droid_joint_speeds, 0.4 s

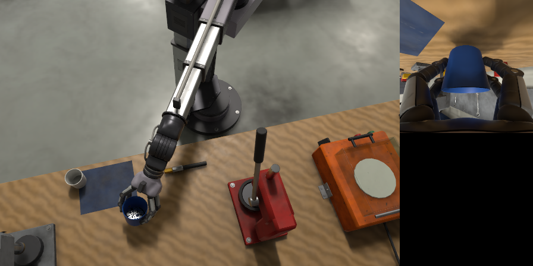R joints 77 170 170 -13 -42 -72, 245 -986 73, 2 -76 -65, 100 3 0, 59, tips 19 -39 146, 18 36 147, -18 37 146, -18 -38 146. Torso joints 802. Camera 498 -1049 1069, -20 38 -90, 85 52 3

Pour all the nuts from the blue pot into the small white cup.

[0.03, -0.008, -0.009, -0.70, 0.18, 1.04, 0.65, 0.000, 0.000, 0.000, 0.000, 0.000, 0.000, 0.000, 0.000, 0.000, 0.000, 0.000, 0.000, 0.000]
